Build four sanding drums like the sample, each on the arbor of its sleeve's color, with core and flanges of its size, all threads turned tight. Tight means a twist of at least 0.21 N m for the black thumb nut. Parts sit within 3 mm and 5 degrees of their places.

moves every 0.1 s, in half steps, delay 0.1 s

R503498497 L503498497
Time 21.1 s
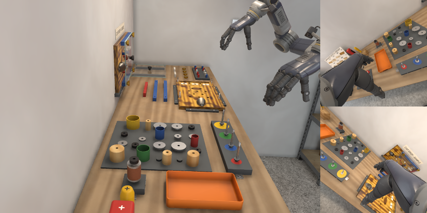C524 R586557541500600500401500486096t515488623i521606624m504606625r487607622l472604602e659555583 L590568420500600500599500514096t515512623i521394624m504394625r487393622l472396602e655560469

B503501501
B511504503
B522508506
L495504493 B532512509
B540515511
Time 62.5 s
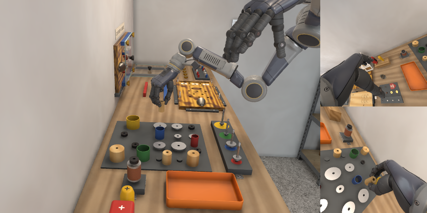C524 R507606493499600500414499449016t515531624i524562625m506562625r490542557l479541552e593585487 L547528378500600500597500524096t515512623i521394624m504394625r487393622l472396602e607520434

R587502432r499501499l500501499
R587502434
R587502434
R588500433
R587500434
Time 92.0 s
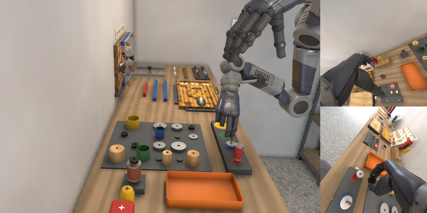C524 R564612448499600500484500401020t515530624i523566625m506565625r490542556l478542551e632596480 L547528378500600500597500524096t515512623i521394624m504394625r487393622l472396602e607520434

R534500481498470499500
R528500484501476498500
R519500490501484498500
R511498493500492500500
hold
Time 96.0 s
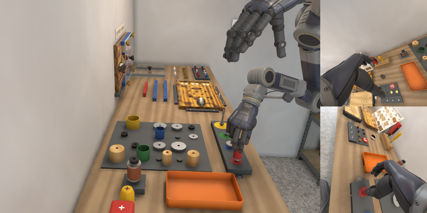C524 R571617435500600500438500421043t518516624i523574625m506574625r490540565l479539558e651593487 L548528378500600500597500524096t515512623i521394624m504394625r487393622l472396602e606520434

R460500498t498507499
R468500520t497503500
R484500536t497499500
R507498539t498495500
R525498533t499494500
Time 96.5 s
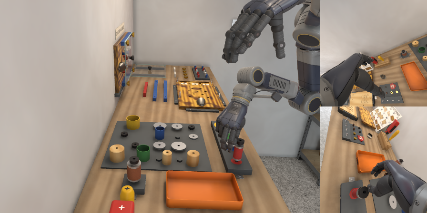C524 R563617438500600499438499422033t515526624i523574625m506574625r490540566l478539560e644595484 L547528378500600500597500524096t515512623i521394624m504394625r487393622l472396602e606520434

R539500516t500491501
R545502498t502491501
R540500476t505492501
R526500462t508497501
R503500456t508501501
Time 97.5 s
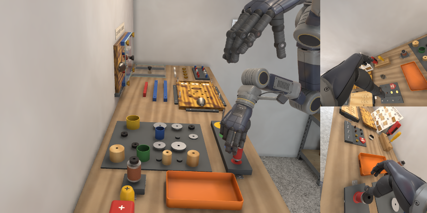C524 R564617433500600499438500421039t523520625i523574625m506574625r490540566l478539560e644595485 L547528378500600500597500524096t515512623i521394624m504394625r487393622l472396602e606520434

R504502542t491499500
R524502540t493495500
R541502523t496491500
R547502502t499490501
R541500479t503491501
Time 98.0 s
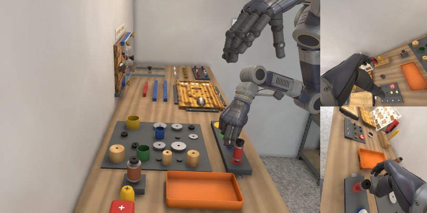C524 R567617441499600500438499422037t508522623i523574625m506574625r490540566l478539560e649594485 L547528378500600500597500524096t515512623i521394624m504394625r487393622l472396602e607520434

R527500460t507495501
R505500455t509500501
R483500460t509506500
R467500478t505510500
R460500498t501512499
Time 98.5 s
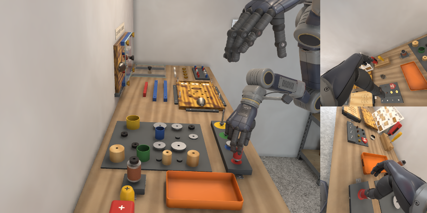C524 R569618433500600500438500421049t519510625i523574625m506574625r490540566l478539560e649594486 L548528378500600500597500524096t515512623i521394624m504394625r487393622l472396602e606520434

R467498522t496510499
R481500539t493505500
R504502542t492500500
R525502539t493496501
R539502522t495492501
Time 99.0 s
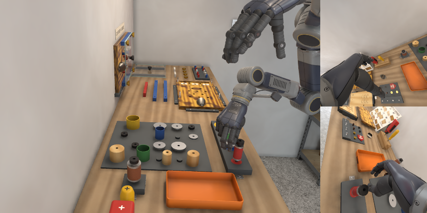C524 R563617439499600499438499422030t515529623i523574625m506574625r490540566l478539560e645595484 L547528378500600500597500524096t515512623i521394624m504394625r487393622l472396602e606520434

R547502502t499489502
R542502477t503490501
R529500462t508493501
R505500455t510500501
R485500459500500500500t509506501
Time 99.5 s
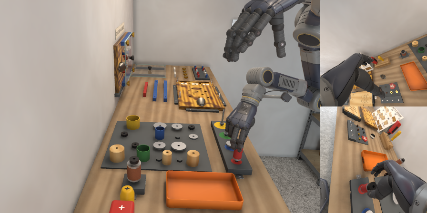C524 R571618437500600500438500421049t511510624i523574625m506574625r490540566l478539560e652593486 L548528379500600500597500524096t515512623i521394624m504394625r487393622l472396602e607520434

R468498476t505510500
R460498498t501512499
R467500522t497510499
R481500539t493505499
R503502544t492501500
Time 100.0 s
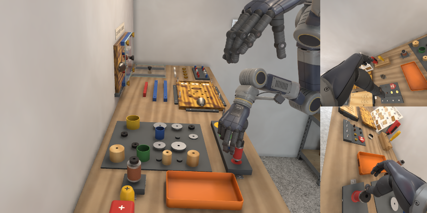C524 R563618435500600500438500422035t522525624i523574625m506574625r490540566l478539560e644595484 L547528378500600500597500524096t515512623i521394624m504394625r487393622l472396602e606520434

R524502537t493496501
R540502520t496492501
R546502504t499490502
R535500495t503490501
Rt507493501
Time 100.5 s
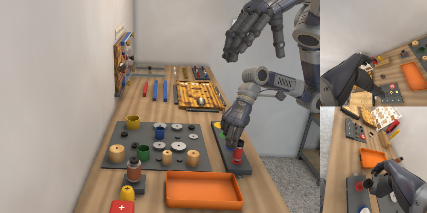C524 R569618441499600500438500422039t507520624i523574625m506574625r490540566l478539560e651593485 L547528379500600500597500524096t515512623i521394624m504394625r487393622l472396602e607520434

Rt508497501
Rt507500500
R503500500t504502500
Rt503503500
R508500491t501504500
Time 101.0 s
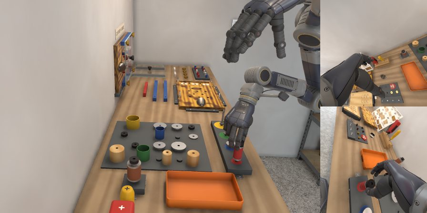C524 R570618441500600500438500421044t517515625i523574625m506574625r490540566l478539560e653593486 L547528378500600500597500524096t515512623i521394624m504394625r487393622l472396602e606520434

R513500475
R508500462t500505500
R490498458
R473498470t499506499
R462498490t498505499
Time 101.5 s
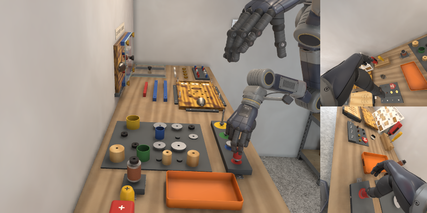C524 R570618433500600500438500421041t519518625i523574625m506574625r490540566l478539560e650593486 L548528378500600500597500524096t515512623i521394624m504394625r487393622l472396602e606520434

R464500512t496503499
R475500531
R496500540t497498500
R517500540t498496501
R537500533500492500500t499493501
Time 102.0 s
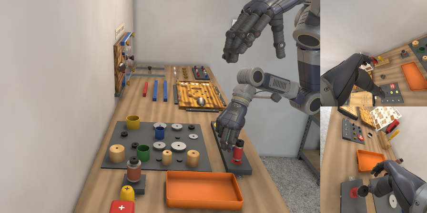C524 R563618439499600500438499422033t514526623i523574625m506574625r490540566l478539560e645595484 L547528378500600500597500524096t515512623i521394624m504394625r487393622l472396602e607520434

R556498523500476500500t501492501
R551498513501450498500t503492501
R527498504501420498500t503496501
R506498499500400500500t501500500
R497500500500394500500
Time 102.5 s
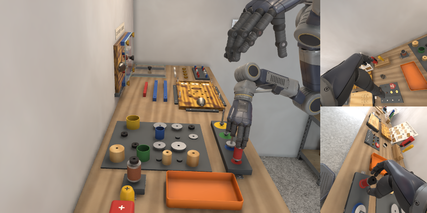C524 R573618443500600500479500402043t515516625i523574625m506574625r490540566l478539560e646594483 L548528378500600500597500524096t515512623i521394624m504394625r487393622l472396602e607520434

R497498500500416500500t500502500
R501496498500458500500
Rt500501500
hold
hold
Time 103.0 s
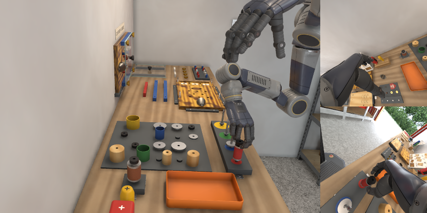C524 R572617443500600500528500404040t515519625i523574625m506574625r490540566l478539560e630596480 L547528378500600500597500524096t515512623i521394624m504394625r487393622l472396602e607520434

hold
hold
R498502499
hold
hold
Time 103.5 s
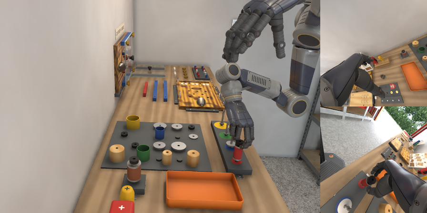C524 R572618443500600500527500404040t515519624i523574625m506574625r490540566l478539560e629596480 L547528378500600500597500524096t515512623i521394624m504394625r487393622l472396602e606520434

hold
hold
Rt500504500i500496500m500496500
Rt500512500i500489500m500488500
Rt500512500i500489500
Rt500511500i500489500m500489500
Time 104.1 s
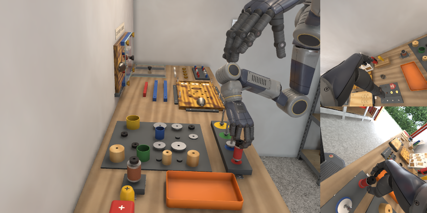C524 R572618443500600500527500404031t515523625i524570625m506570625r490540566l478539560e629596480 L547528378500600500597500524096t515512623i521394624m504394625r487393622l472396602e607520434

Rt500505498i500498499m500499499r500500499l501500499
Rt502515494i499494497m500495496r500500497l501500498
Rt503525490i498489495m499491494l501500497
R503498500i498488496m499490495r500500497
Rt503524491i498487496m500489496r500500497l501500497
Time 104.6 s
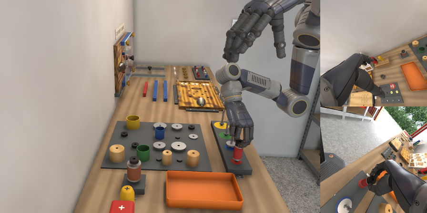C524 R572618443500600500527500404020t515530624i524565625m506564624r490540564l479539558e629596480 L547528378500600500597500524096t515512623i521394624m504394625r487393622l472396602e607520434

Rm500489496r500500497
Rr500500497l500500498
Rr500500497l500500498
hold
Rr500501498l500501498
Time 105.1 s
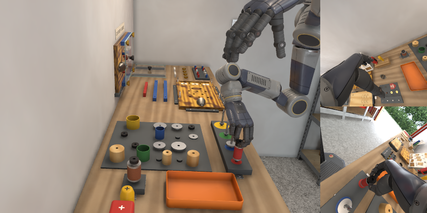C524 R572618443500600500527500404019t514530623i524565625m506564624r490540559l479539554e629596480 L547528378500600500597500524096t515512623i521394624m504394625r487393622l472396602e607520434

R504498498500506500500
R504498498500540500500
R504498498500576500500i498487496r500501498l500501499
R504498498500592500500
R504498498500596500500e597484514
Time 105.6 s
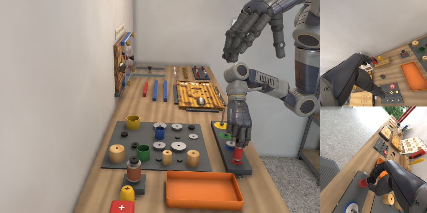C524 R572618443500600500490500401019t514530624i524565625m506564624r490541557l478541552e638596481 L547528378500600500597500524096t515512623i521394624m504394625r487393622l472396602e607520434

R504500498500596500500t504524492r499502499l500501499
R503500497502596501500
R503498497502594501500
R503498497500592503500
R503498497500592503500
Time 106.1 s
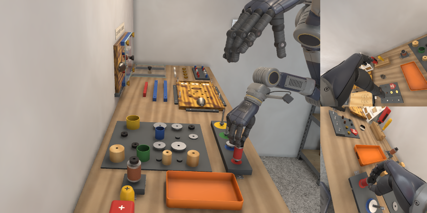C524 R572618443501600500416501445019t514530624i524565625m506564624r490543556l478542551e660590486 L547528378500600500597500524096t515512623i521394624m504394625r487393622l472396602e607520434

R503498497500592500500
R501500496500592500500
R501498496502594501500t505524491
R501498496502596501500
R501500496502594501500
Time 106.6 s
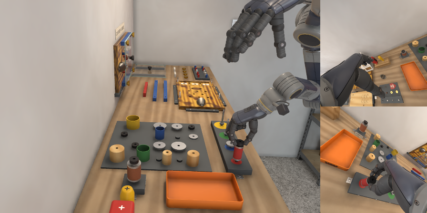C524 R572618443501600500404501529019t513530624i524565625m506564625r490543556l478542551e656592485 L547528378500600500597500524096t515512623i521394624m504394625r487393622l472396602e606520434

R500498497502564501500
R500498500502526501500t508524491i498487496
hold
hold
R500496500t507521493i498489497m500490497
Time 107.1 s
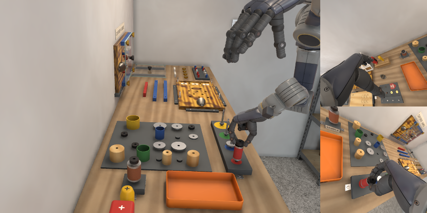C524 R572618443500600500421500562019t513530624i524564625m506564625r490543556l478542551e638595485 L547528378500600500597500524096t515512623i521394624m504394625r487393622l472396602e607520434

Rt503509498i499495499m500496499
Rt499500500i500501500m500501500
R501496498500494500500t499498500i500502500m500502500
R501496498500462500500t500498500i500503500m500503500
R503498500500426500500t501497500i500504500m500504500
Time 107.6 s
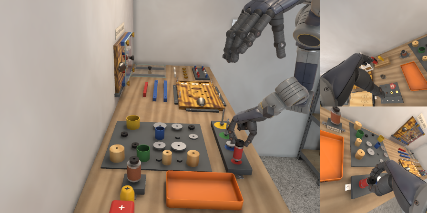C524 R572618443500600500418500557024t512527624i524566625m506566625r490543556l478542551e638595485 L547528378500600500597500524096t515512623i521394624m504394625r487393622l472396602e606520434

R504498501500408500500t502495500i500504500m500505500r500498504l500499503
R504498501502404501500i500503500r500499504
R503498503500406503500t502497500i500502500r500498507l501498506
R500500503499408502500l501499503
R500500500499408502500t501500500r500500503l500500503
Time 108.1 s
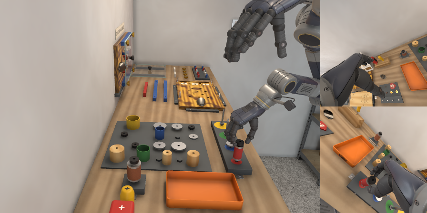C524 R572618443501600500403501476034t514522624i524571625m506572625r490541562l478540555e662589485 L548528378500600500597500524096t515512623i521394624m504394625r487393622l472396602e606520434

R500498500499406502500r500500502l500500502
R503498500500404500500r500500502
R504498498500404500500
R503498497499404502500r500500502l501500501
R501498498499404502500
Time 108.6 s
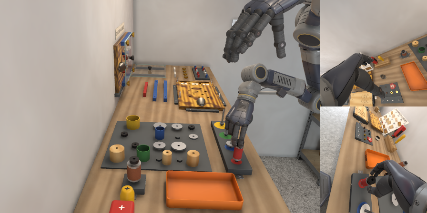C524 R572618443500600500457500410034t515522624i524571625m506572625r490541565l478540558e652593484 L547528378500600500597500524096t515512623i521394624m504394625r487393622l472396602e606520434

R501498498500404500500
R501500498501408498500l500499501
R503500500501440498500
R503498500500478500500
hold
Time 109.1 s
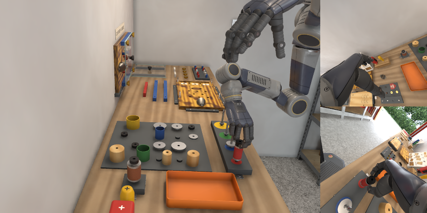C524 R571618443500600500527500404034t515522624i524571625m506572625r490541566l478539560e630596480 L547528378500600500597500524096t515512623i521394624m504394625r487393622l472396602e607520434

hold
hold
hold
R501502498t500507500i500493500m500493500
R501504498t500512500i500488500m500488500
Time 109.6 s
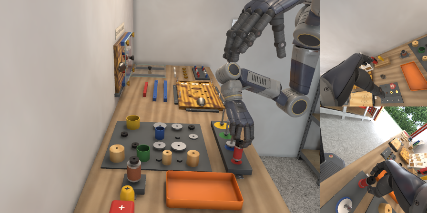C524 R572617443500600500527500404034t515522624i524571625m506572625r490541566l478539560e629596480 L547528378500600500597500524096t515512623i521394624m504394625r487393622l472396602e607520434

Rt500511500m500489500
R503498500t501504499i499499499m500499499r500500499
R504500501t502514495i498495497m500497497r500500497l501501498
R504502501500506500500t503521492i498491496m500494495
R503500500500540500500t502516495i499492498m500495497r500500497l501501497
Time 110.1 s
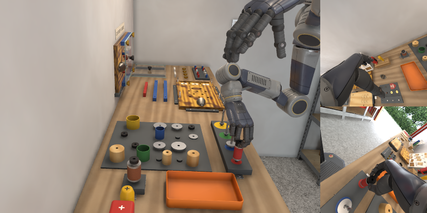C524 R572618443500600500526500404020t515530624i523566625m506564625r490541564l479539558e629596480 L547528378500600500597500524096t515512623i521394624m504394625r487393622l472396602e607520434

R504498498500576500500t503517494i499491497m500493497r500500497
R504498498500592500500t504519493i498490497m499492497l500500498
R504498498500594500500t506521492i498489496m499490496r500500497l500500498
R503498497502596501500t508521492l500500498e591478512
R501498498502596501500i498490497r500501497l500501498
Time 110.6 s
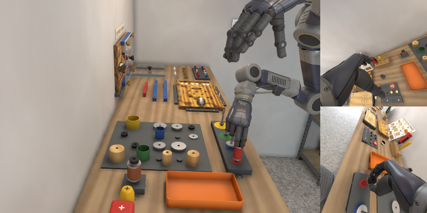C524 R572618443501600500455500411019t510531623i524564624m506565624r490541560l479540555e648594483 L548528378500600500597500524096t515512623i521394624m504394625r487393622l472396602e607520434

R501498498499594502500t511522493r500501497l500501498
R501498498499592502500
R503498497500592500500t514521493r500501498l500501498
R503498497502592501500t516522492i497489497
R500498500502594501500
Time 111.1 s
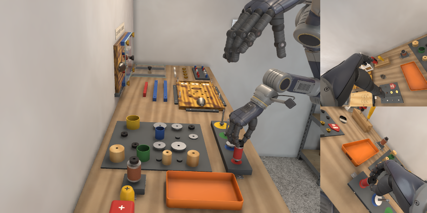C524 R573618443501600500403501475018t510531623i525563624m506566625r490542557l478541552e663589486 L548528378500600500597500524096t515512623i521394624m504394625r487393622l472396602e606520434

R497498503502598501500t513521492i497491497m500487495r500501499
R498498499500598500500
R500498497500596500500t516522492
R500498503503566500500
R502498507503528500500
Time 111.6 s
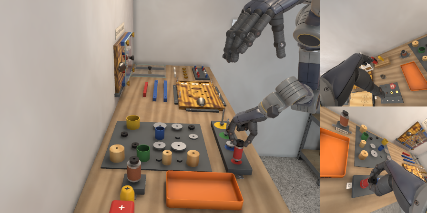C524 R572618442499600500417500556019t514531623i524562624m506568625r490543556l478542551e644595484 L547528378500600500597500524096t515512623i521394624m504394625r487393622l472396602e606520434

Rt503518493i499495498m499485494
Rt498515494
Rt498513496i499496499m499487495
Rt499506498i499498499m500494498
Rt500499500i499500500m500501500
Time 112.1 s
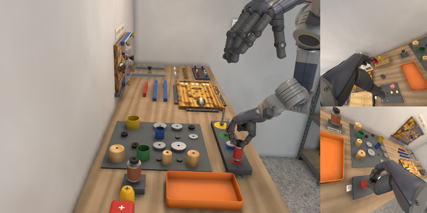C524 R571618442499600500421499561014t523534623i523560624m506567625r490543556l478542551e638595485 L547528378500600500597500524096t515512623i521394624m504394625r487393622l472396602e607520434

R506496508t500499500i500502500m500502500
R506496508500500497500t500498500i500503500m500503500
R506498505500466497500t500497500i500503500m500504500
R506500502500424497500t496493501i499505500m500503500r500500503l501498502
R505500504500404500500t493491501i500506501m500501500r500499504l501498503
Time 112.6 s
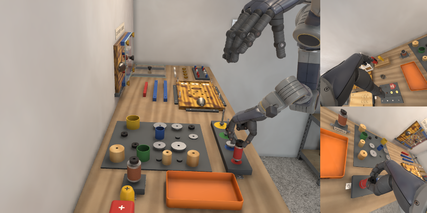C524 R572618442501600500411501546023t524530623i524566624m506572625r490543556l478542551e642595484 L547528378500600500597500524096t515512623i521394624m504394625r487393622l472396602e607520434

R505500504500402503500t491491501i500507501r500497505l500498506
R500498503500404503500t495496501i500503501r500498505
R497498503499406502500r500500504l500499503
R497498503499422502500i500499500r500501503l501500502
R500496503500458503500r500500502l501500502
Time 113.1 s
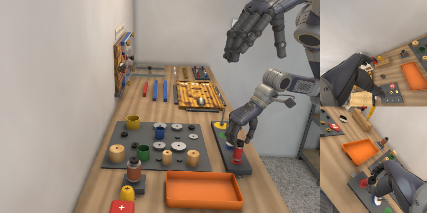C524 R572618443501600500408501461035t515522625i523572626m506572625r490541563l478539558e663589485 L547528378500600500597500524096t515512623i521394624m504394625r487393622l472396602e606520434

R503498500500488503500r500500502
Rr500499501
Rr500499501
hold
hold
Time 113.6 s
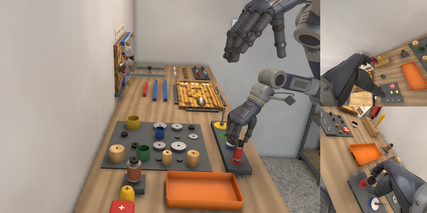C524 R572618443500600500413500450035t515522625i523571625m506572625r490540566l479539559e663589485 L548528378500600500597500524096t515512623i521394624m504394625r487393622l472396602e607520434

R502498501
hold
hold
hold
R503500500t500508500i500493500m500494500
R503502500t500513500i500488500m500488500
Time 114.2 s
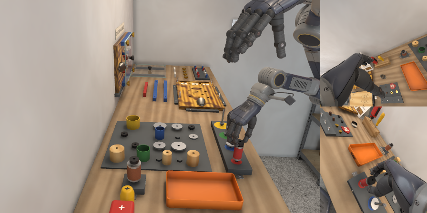C524 R572617443500600500413500451034t515522625i523571625m506572625r490540566l479539559e663589485 L547528378500600500597500524096t515512623i521394624m504394625r487393622l472396602e606520434

Rm500488500
Rt500505498i500499499m500499499r500500499
Rt501515494i499495497m499496496r500500498l500501498
R504502501500506500500t502525490i498490496m499492495r500500497l501500497
R503502500500538500500i498489496m500490495r500500497l501500497
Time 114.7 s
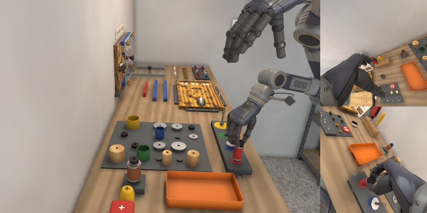C524 R572618443500600500413500451021t515530624i524566625m506566625r490540565l479539558e663589485 L547528378500600500597500524096t515512623i521394624m504394625r487393622l472396602e606520434

R503500497501572498500t503524491i498486496m500488496r500500497l501500498
R501500498501588498500r500500497l500500498
R500500500500594500500t508523492m499487495r500500497l500500498
R500498500500598500500t512523492r500500497l500500498
R501498498500598500500
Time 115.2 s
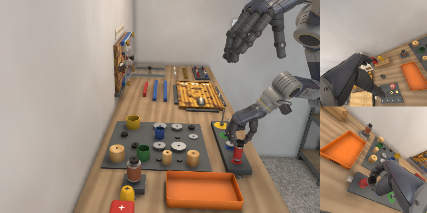C524 R572618443501600500402501519017t506532623i525563625m506566625r491540560l479539554e660590484 L547528378500600500597500524096t515512623i521394624m504394625r487393622l472396602e606520434

R503498500502582501500t518523492m499487495r499501498l500501498
R503496500502546501500t521522492
Rt523522492i496487495r500501498l500501498
Rt513523492i497487496m500491497r500501499
hold
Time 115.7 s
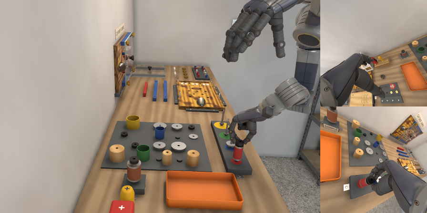C524 R573618444500600501422499562011t506535622i525564625m505559623r490541557l479541552e639595484 L547528379500600500597500524096t515512623i521394624m504394625r487393622l472396602e607520434

Rt511520493i497487496m500494498l500501500
Rt510508498i498495498m501501500r500500502l500500502
R498496493t510491502i499505500m501511502r500499506l501499505
R498494493t509483502i500510500m501515502l501498507
R492488494497496500500t511482502i500511500m501514501
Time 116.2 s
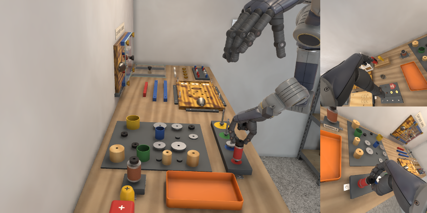C524 R573618444500600501422499562020t507531623i524567625m506566625r490540561l479540555e638595484 L547528378500600500597500524096t515512623i521394624m504394625r487393622l472396602e606520434

R483474496500488500500t507488501i500507500m500507500r500500502l500499504
R463468501500478500500t502496500i500502500m500502500r500500502
R429478504500470500500t499500500r500500502l500500501
R404494504500464500500t498502500r500500502
R394506504500460500500
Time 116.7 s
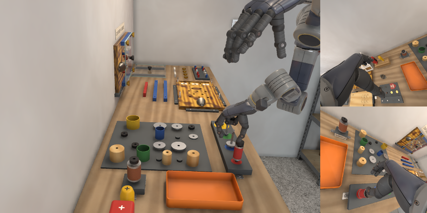C524 R560613443500600501412499547043t516517624i524575625m506576625r490540565l479539560e631596485 L548528378500600500597500524096t515512623i521394624m504394625r487393622l472396602e606520434

R394512504497460500500
R395518502499462502500e441490522
R398524502499462502500
R398526502499460502500
R402524503499462502500
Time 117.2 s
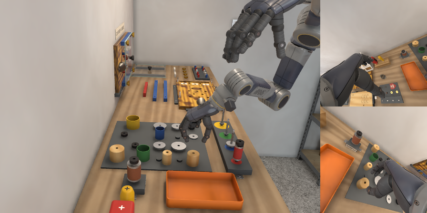C524 R531618444500600501401500512042t515519624i524575625m506576625r490540566l479539560e615593489 L547528378500600500597500524096t515512623i521394624m504394625r487393622l472396602e607520434

R412522503499468502500
R428518500499472502500
R449512499499480502500
R472508500499488502500
hold
